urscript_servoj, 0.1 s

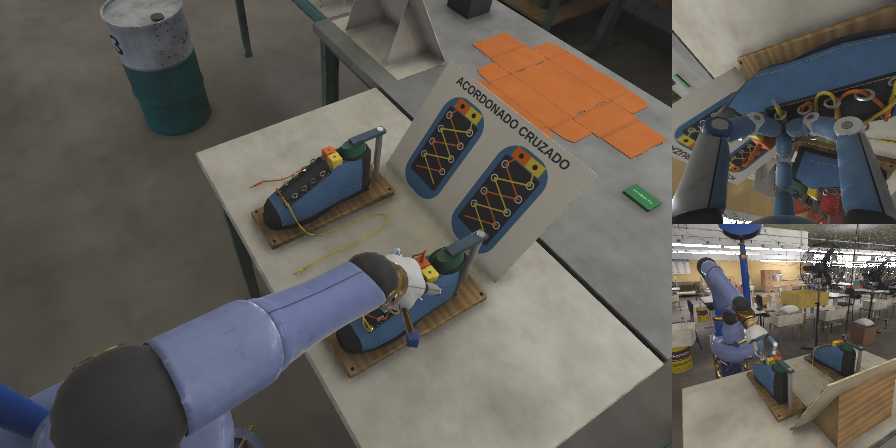R joints 52 27 57 111 -22 21 -118, 603 11 143, 54 21 -82, -60 77 -19, 7, tips 0 -12 132, 10 6 132, -9 5 132. Torso joints 452. Base. Camera 279 -277 856, 31 53 -79, 86 -50 0
servoj([0.8999, 0.4750, 0.9882, 1.9453, -0.3783, 0.3625, -2.0579])
rq_move(243)
set_thumb([0.000, -0.012, 0.132])
set_index([0.010, 0.006, 0.132])
set_middle([-0.009, 0.005, 0.132])
set_torso([0.452])
set_base([0.000, 0.000, 0.0000])

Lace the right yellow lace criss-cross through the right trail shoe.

rq_move(234)
set_thumb([0.000, -0.013, 0.132])
set_index([0.012, 0.007, 0.132])
set_middle([-0.012, 0.007, 0.132])
set_base([0.000, 0.000, 0.0004])
